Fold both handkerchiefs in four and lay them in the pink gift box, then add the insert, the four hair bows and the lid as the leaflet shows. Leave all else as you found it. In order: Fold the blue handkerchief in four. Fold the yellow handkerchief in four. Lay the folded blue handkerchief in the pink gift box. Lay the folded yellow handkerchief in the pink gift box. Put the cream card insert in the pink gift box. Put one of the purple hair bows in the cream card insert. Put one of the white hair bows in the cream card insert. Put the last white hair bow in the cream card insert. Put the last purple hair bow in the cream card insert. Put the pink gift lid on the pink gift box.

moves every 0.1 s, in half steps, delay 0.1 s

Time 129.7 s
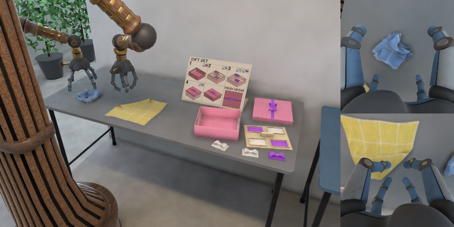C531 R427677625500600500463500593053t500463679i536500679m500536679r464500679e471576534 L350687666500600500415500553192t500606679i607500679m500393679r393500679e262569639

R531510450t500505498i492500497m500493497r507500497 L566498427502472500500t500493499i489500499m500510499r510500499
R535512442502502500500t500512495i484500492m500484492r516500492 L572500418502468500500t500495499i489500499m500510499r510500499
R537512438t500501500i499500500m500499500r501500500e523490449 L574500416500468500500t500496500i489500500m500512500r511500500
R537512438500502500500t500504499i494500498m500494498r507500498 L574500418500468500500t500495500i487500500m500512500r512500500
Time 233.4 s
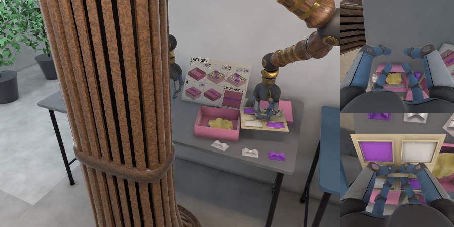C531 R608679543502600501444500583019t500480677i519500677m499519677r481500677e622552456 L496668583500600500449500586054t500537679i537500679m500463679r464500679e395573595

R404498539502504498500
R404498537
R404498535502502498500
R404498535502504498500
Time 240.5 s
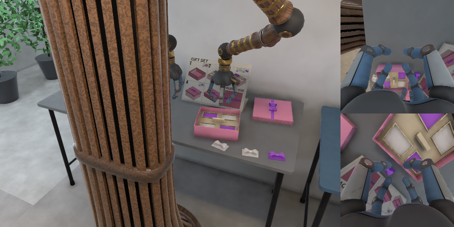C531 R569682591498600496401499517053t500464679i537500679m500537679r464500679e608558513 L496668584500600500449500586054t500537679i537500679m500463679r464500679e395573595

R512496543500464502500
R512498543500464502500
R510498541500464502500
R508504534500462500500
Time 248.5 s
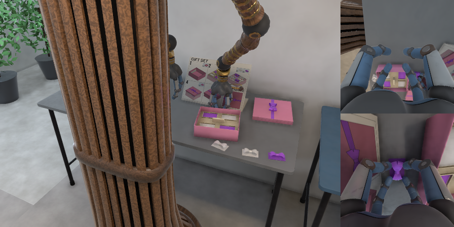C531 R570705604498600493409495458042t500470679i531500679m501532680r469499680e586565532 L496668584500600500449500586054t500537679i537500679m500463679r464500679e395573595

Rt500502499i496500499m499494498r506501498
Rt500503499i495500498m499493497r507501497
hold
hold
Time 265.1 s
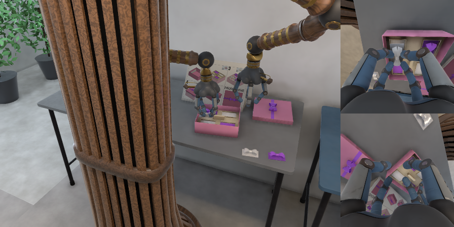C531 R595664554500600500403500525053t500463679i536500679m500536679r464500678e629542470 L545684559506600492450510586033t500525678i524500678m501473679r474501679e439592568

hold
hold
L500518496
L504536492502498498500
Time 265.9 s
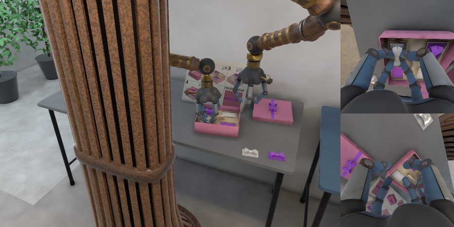C531 R596664554500600500403500525053t500463679i536500679m500536679r464500678e629542470 L546694558507600493449509586032t500525678i524500678m501473679r475501679e441593566

L492500508t500502500i502500500m499500499r500499499
Lt500507501i508500501m499494500r494499500
Lt500511501i512500501m499491500r490499500
Lm499491500r489499500
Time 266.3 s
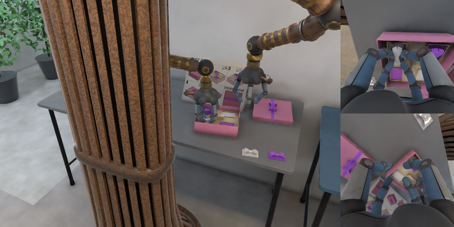C531 R595664554500600500403500525053t500463679i536500679m500536679r464500678e629542470 L545694559507600493449509586042t500531679i530500678m500469678r470501679e441593566

Lr493499500
hold
Lm500499501
hold
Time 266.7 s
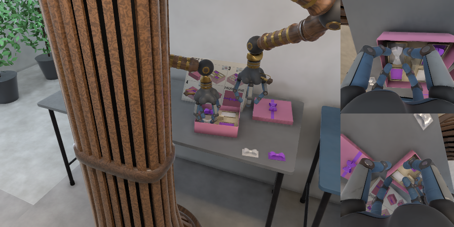C531 R595664554500600500403500525053t500463679i536500679m500536679r464500678e629542470 L545694559507600494449509586053t500536679i536500679m500463679r464500679e441593566

hold
L496472500
L496446500e493494516
L498438498
L498446498
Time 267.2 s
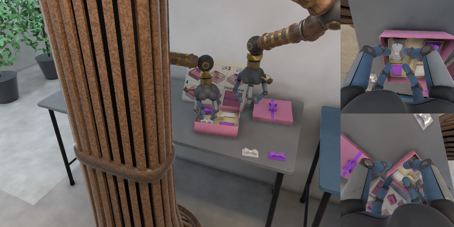C531 R595664554500600500403500525053t500463679i536500679m500536679r464500678e629542470 L546683559507600494449509586053t500536679i536500679m500463679r464500679e438592568

L496468500
hold
hold
hold
L498498500
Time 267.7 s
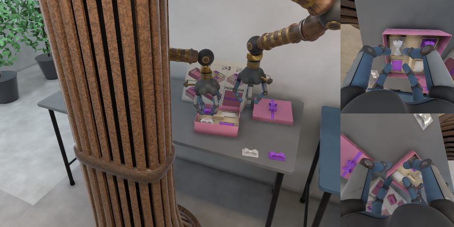C531 R595664554500600500403500525053t500463679i536500679m500536679r464500678e629542470 L545681559507600494449509586053t500536679i536500679m500463679r464500679e437592568

B498496500
B494488500
B489479500
B484471500
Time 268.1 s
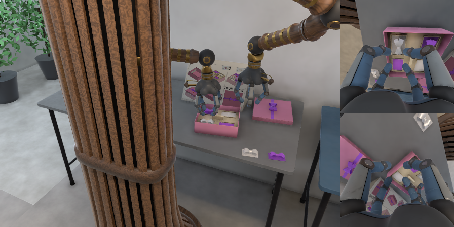C531 R599664549500600499403500525053t500463679i536500679m500536679r464500678e632542465 L549681555507599493449510586053t500536679i536500679m500463679r464500679e441592564

B480464499
B477458499
B475454499
B473451500
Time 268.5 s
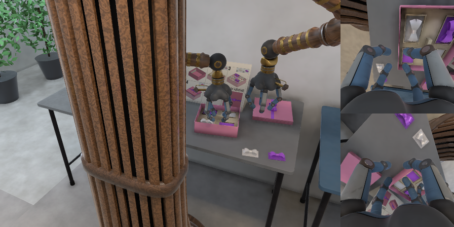C531 R611664532500600500403500526053t500463679i536500679m500536679r464500678e644542448 L561681538507600494449509586053t500536679i536500679m500463679r464500679e453592547

B472449500
B472448500
B472448499
B473450499
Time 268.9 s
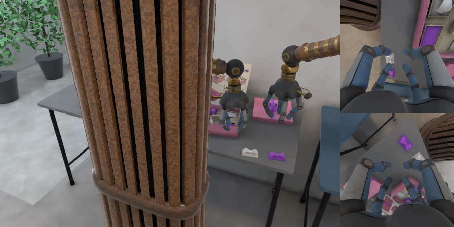C531 R626664511500600500403500526053t500463679i536500679m500536679r464500678e659542427 L576681517507600493449509586053t500536679i536500679m500463679r464500679e469592526

B475454499
B478459499
B481465500
L494498502498500500500 B484472500
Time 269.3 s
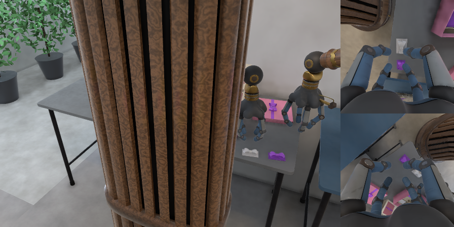C531 R639664493500600500403500526053t500463679i536500679m500536679r464500678e672542410 L589681500507600494450509586053t500536679i536500679m500463679r464500679e481592509

B488479500
B493487500
hold
hold
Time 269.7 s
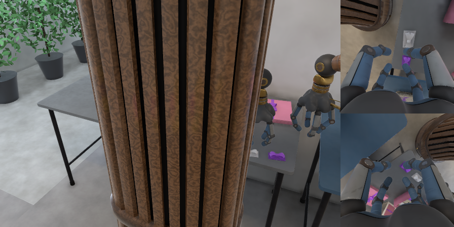C531 R643664488500600500403500526053t500463679i536500679m500536679r464500678e676542404 L593681494506600493449509586053t500536679i536500679m500463679r464500679e485592503

hold
hold
hold
hold
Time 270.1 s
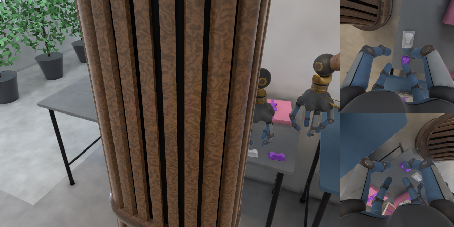C531 R643664489500600499403500526053t500463679i536500679m500536679r464500678e676542404 L593681495507600493450510586053t500536679i536500679m500463679r464500679e485592504

hold
hold
hold
L496500504
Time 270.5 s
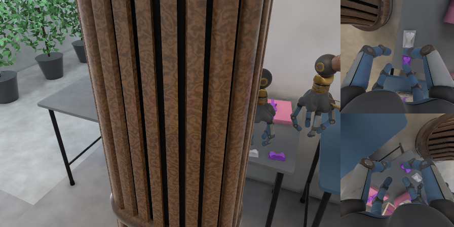C531 R643664488500600500403500526053t500463679i536500679m500536679r464500678e676542404 L593681494507600493450509586053t500536679i536500679m500463679r464500679e485592504

L495510514502500502500i501500500
R498498498 L494522530506500504500
L492534544510500507500
L491540550510500509500
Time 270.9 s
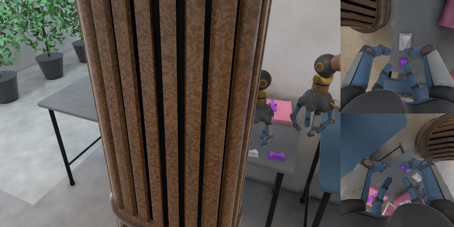C531 R643664488500600500403500526053t500463679i536500679m500536679r464500678e676542404 L592686500503600497449504586053t500536679i537500679m500463679r464500679e488590505

L494540538508500506500
L495534518
L496518502
L496504500
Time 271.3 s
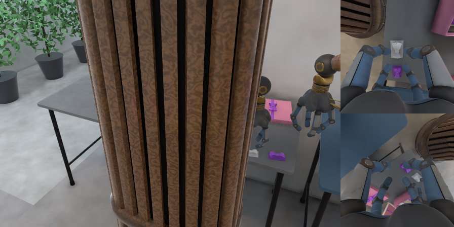C531 R643664488500600500403500526053t500463679i536500679m500536679r464500678e676542404 L591693506500600500449500586053t500536679i537500679m500463679r464500679e492589506

L496498498
hold
hold
hold
L498516498
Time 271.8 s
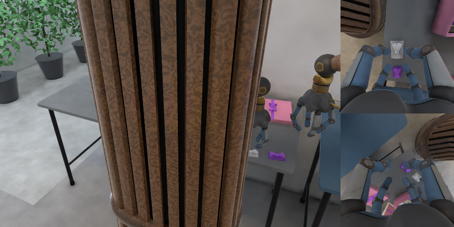C531 R643664488500600500403500526053t500463679i536500679m500536679r464500678e676542404 L591693506500600500449500586053t500536679i537500679m500463679r464500679e492589506

L498534498
L498540496
L498536498
L496534498
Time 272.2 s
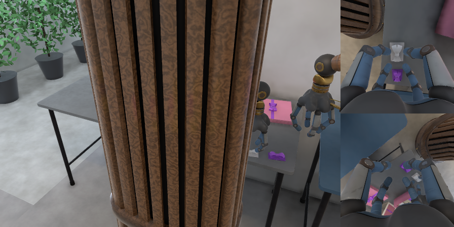C531 R643664488500600500403500526053t500463679i536500679m500536679r464500678e676542404 L592700505500600500449500586053t500536679i537500679m500463679r464500679e496589504

L498528500
L498516500
hold
hold
